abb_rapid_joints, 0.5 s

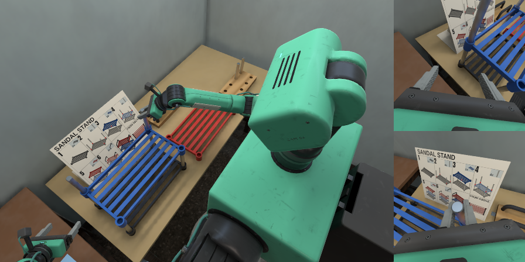R joints 32 28 -39 112 -151 66 18, 648 -94 300, 68 40 -62, 52 -86 1, 19. L joints 9 66 -19 99 -78 48 -52, 573 406 232, 46 -60 -65, -78 -62 1, 90. Torso joints 719. Base. Camera 83 291 1074, 33 -47 -82, -82 -57 0
T_ROB_R: MoveAbsJ [32.0,28.2,-38.7,112.1,-150.9,66.0,18.0], vmax, fine, tool0;
T_ROB_R: g_MoveTo 18.7;
T_ROB_L: MoveAbsJ [8.7,65.6,-19.1,98.6,-78.1,48.2,-51.8], vmax, fine, tool0;
T_ROB_L: g_MoveTo 89.6;
Set_torso [719.1];
Set_base [0.0,0.0,0.0];

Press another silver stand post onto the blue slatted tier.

T_ROB_R: MoveAbsJ [31.5,28.3,-38.6,111.6,-150.7,65.3,17.8], vmax, fine, tool0;
T_ROB_R: g_MoveTo 49.7;
T_ROB_L: MoveAbsJ [8.7,65.5,-19.2,98.5,-78.1,48.2,-51.9], vmax, fine, tool0;
Set_base [-0.1,0.1,0.0];
